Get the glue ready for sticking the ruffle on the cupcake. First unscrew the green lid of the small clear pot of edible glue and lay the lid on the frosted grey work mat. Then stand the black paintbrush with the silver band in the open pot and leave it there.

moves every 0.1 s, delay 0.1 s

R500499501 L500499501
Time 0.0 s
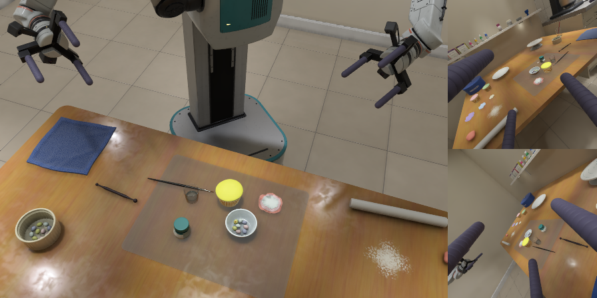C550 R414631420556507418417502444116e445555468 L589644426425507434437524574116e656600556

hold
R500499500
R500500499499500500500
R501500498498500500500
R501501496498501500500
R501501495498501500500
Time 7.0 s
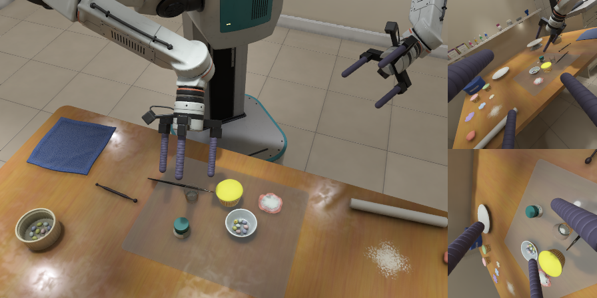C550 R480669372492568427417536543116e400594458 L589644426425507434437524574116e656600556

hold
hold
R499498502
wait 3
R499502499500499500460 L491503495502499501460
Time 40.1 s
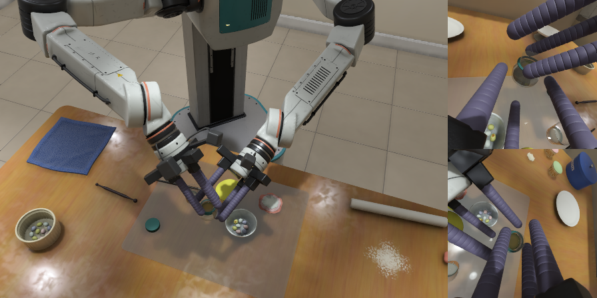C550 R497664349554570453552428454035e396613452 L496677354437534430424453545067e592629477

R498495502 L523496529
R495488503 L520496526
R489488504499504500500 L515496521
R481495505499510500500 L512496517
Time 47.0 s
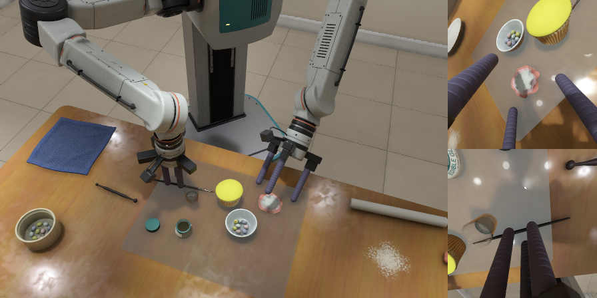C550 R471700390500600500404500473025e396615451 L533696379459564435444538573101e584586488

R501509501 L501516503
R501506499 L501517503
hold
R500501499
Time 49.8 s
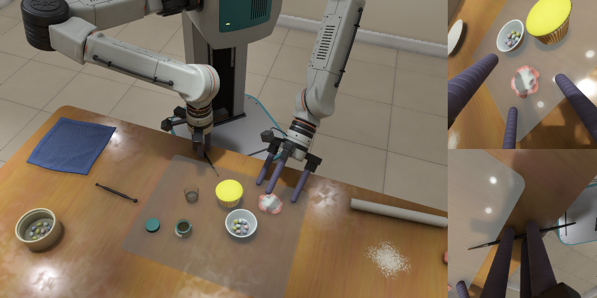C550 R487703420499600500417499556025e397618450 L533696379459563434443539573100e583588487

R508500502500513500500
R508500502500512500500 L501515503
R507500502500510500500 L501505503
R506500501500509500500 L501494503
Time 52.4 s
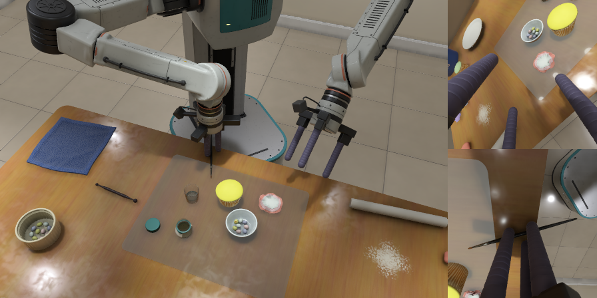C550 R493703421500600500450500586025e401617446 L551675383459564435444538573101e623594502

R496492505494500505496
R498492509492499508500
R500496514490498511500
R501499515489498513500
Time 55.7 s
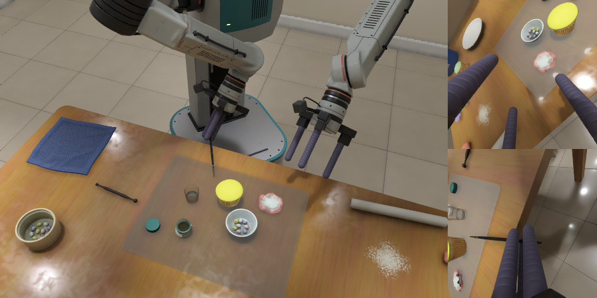C550 R490701432456573449430507571010e448594433 L551675383459564435443538573101e623594502

R492466485508487511500
R490465482508487511500
R489467477508487511500
R488470473508487511500
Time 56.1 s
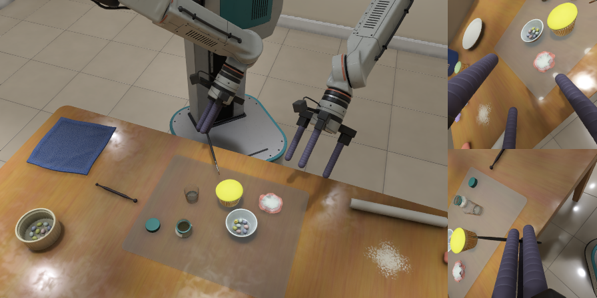C550 R486687425454573449418487556010e439582441 L551675383459564435443538573101e623594502

R486472470508487511500
R485473468508487511500
R484476467508487511500
R484479466507487511500
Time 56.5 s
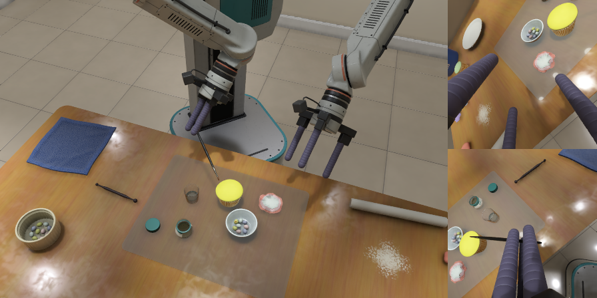C550 R480675412452572450412467535010e429575451 L551675383459564435443538573101e623594502

R484480465507487511500
R484480465508487511500
R484482466508486511500
R484485466507486511500
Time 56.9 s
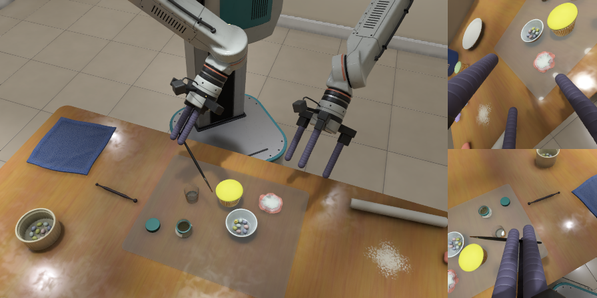C550 R473666396451571449414450512010e424571457 L551675383459564435443538573101e623594502

R484486466507487511500
R484487466508487511500
R485487467508487510500
R486488469508486510500
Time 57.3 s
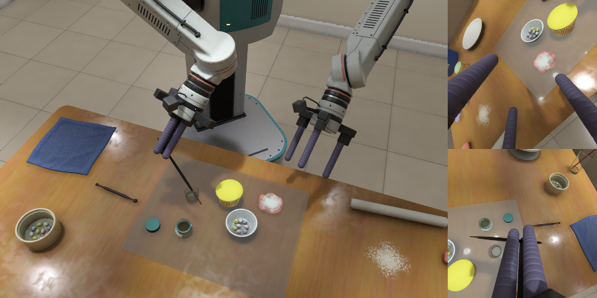C550 R465661380450569448424436488010e423570459 L551675383459564435443538573101e623594502

R487491472507486511500
R489494476507487511500
R492498482506489509500
R495500488505492506500
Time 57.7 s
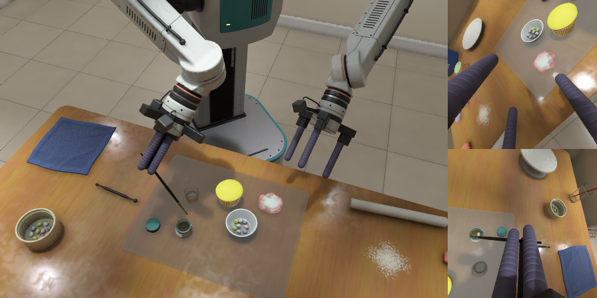C550 R459657366450568446440428465010e424570458 L550675383459564435444538573101e623594502

R497500494502495503500
R499499499500498501500
hold
hold
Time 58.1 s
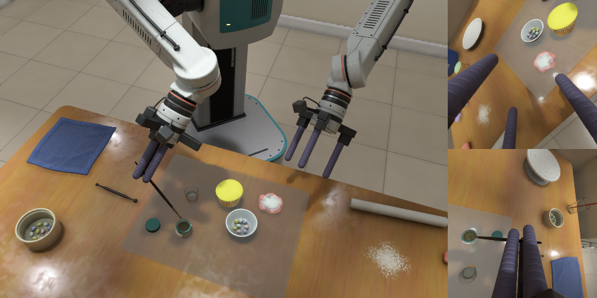C550 R457658363451568445447427457010e424571458 L551675383459564435443538573101e623594502

hold
hold
R501498502
hold
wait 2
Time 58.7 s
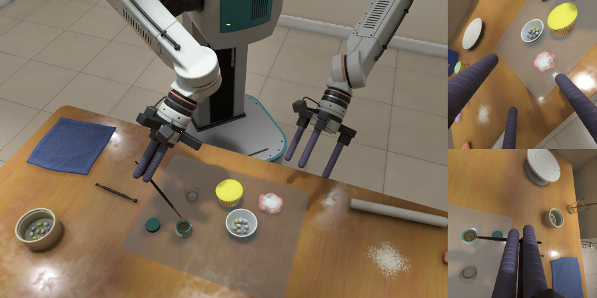C550 R458658363451568445447427458010e424570458 L551675383459564435443538573101e623594502

R501506500500500501500
R502513498
R505516497
R507515497
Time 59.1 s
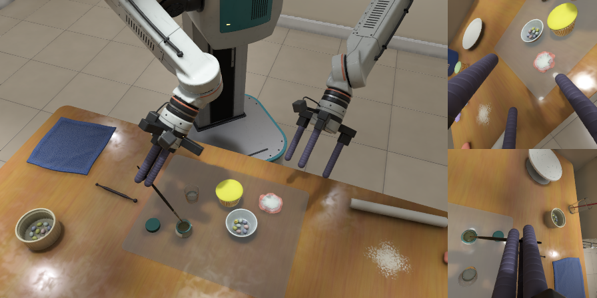C550 R458662362450567445448426457010e426571456 L551675383459564435443538573101e623594502

R507513498
R507512499
R505510499
R504507499500500500535
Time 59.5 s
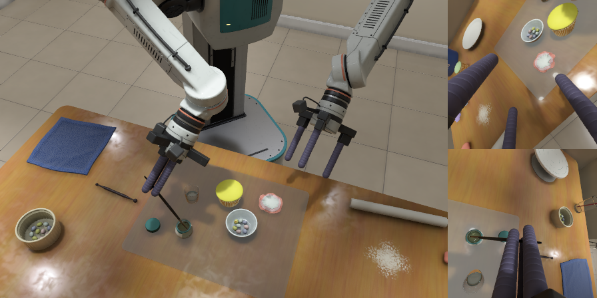C550 R461668360450567446447426458010e429574451 L551675383459564435443538573101e623594502

R503503500
hold
hold
hold
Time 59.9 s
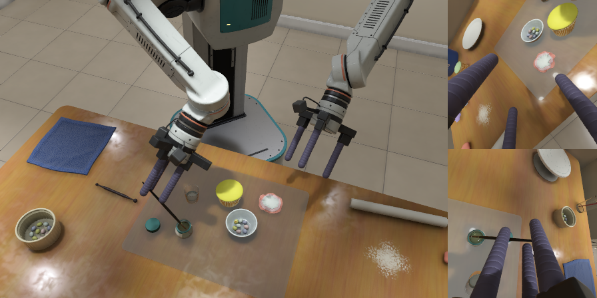C550 R462670360450567446448426457045e431575450 L551675383459564435443538573101e623594502

R500499501
hold
hold
hold
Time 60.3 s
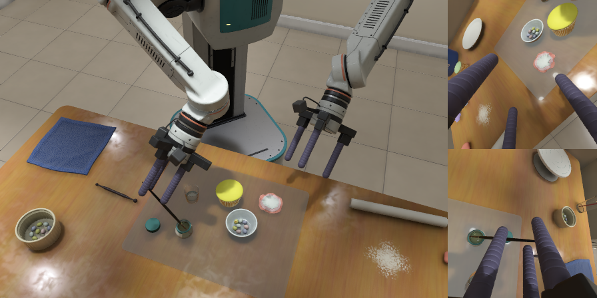C550 R462670360450567446447426457045e430575450 L551675383459564435443538573101e623594502

R505492507
R510485513
R516477518
R519473521
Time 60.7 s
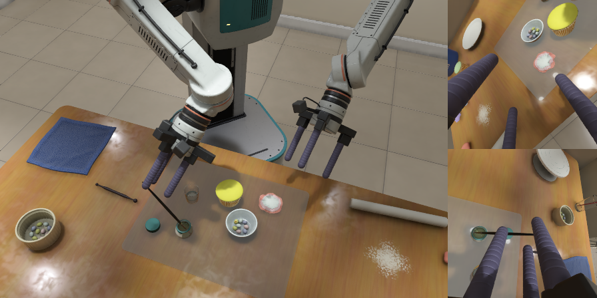C550 R465666363450567445448426457045e431573451 L551675383459564435443538573101e623594502

R519471522
R519471521
R517473519
R514476517
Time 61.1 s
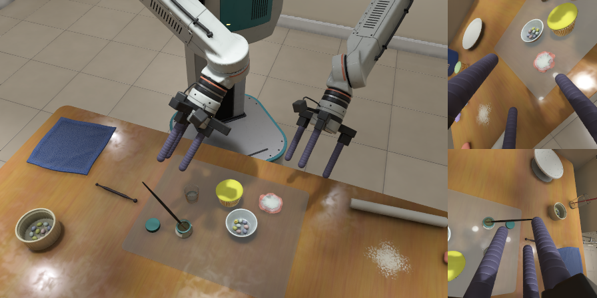C550 R473654372450567445448426457045e433566457 L551675383459564435443538573101e623594502

R512479514
R510483511
R506490507
hold
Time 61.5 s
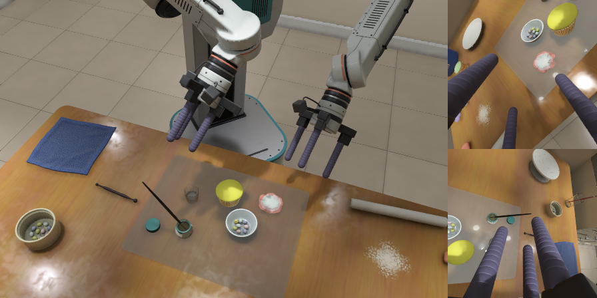C550 R478646378450567445447426457045e435562462 L551675383459564435443538573101e623594502

R500499501
hold
hold
hold
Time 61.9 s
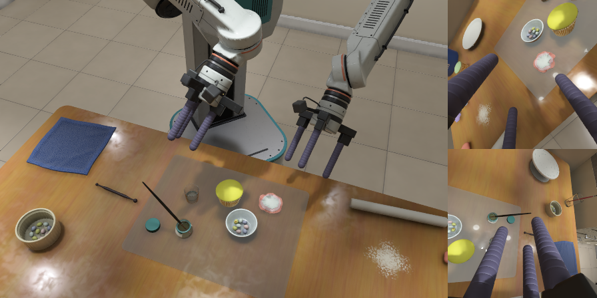C550 R478646378450567446447426457045e436561462 L551675383459564435443538573101e623594502

hold
hold
hold
hold
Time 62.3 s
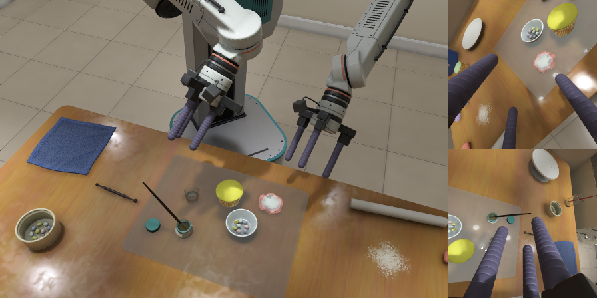C550 R478646378450567446447426457045e436561462 L551675383459564435443538573101e623594502

hold
hold
hold
hold
hold
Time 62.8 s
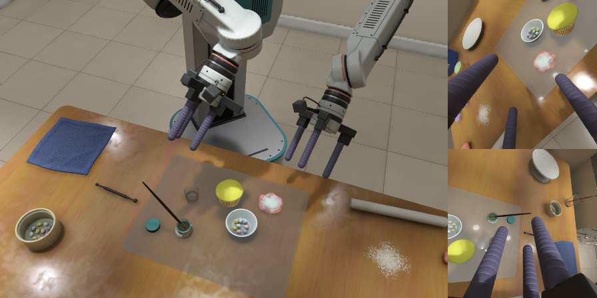C550 R478646378450567446447426457045e436561462 L551675383459564435443538573101e623594502

hold
hold
hold
hold
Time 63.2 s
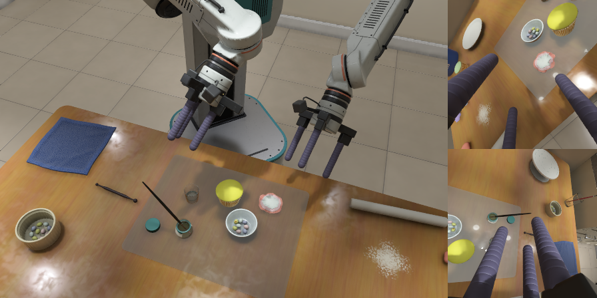C550 R478646378450567446447426457045e436561462 L551675383459564435443538573101e623594502

done
